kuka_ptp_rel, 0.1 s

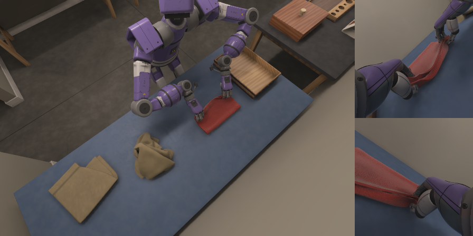R joints 79 44 -101 129 -7 -92 103, 425 -114 19, 28 -4 -96, 95 -13 28, 7, tips 16 42 120, 20 64 124, 4 64 124, -13 63 122. L joints 85 61 -105 128 -8 -43 82, 421 112 19, 24 -14 -96, -83 48 -28, 5, tips 17 -43 120, 21 -64 125, 4 -63 124, -12 -63 122. Torso joints 432. Base. Camera 698 -482 1059, -31 22 -92, 64 77 -3

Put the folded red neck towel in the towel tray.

R: PTP_REL {A1 -0.30, A2 -0.14, A3 -0.39, A4 -0.10, A5 -1.47, A6 -0.37, A7 0.26}
R: GRIP(0.0)
R: SET_thumb({thumb_x -0.1, thumb_y 1.0, thumb_z -0.6})
R: SET_index({index_x 0.1, index_y -1.0, index_z -0.5})
L: PTP_REL {A1 -0.27, A2 0.01, A3 -0.18, A4 -0.09, A5 -1.92, A6 0.01, A7 1.17}
L: GRIP(0.0)
L: SET_thumb({thumb_x -0.1, thumb_y -1.5, thumb_z -0.4})
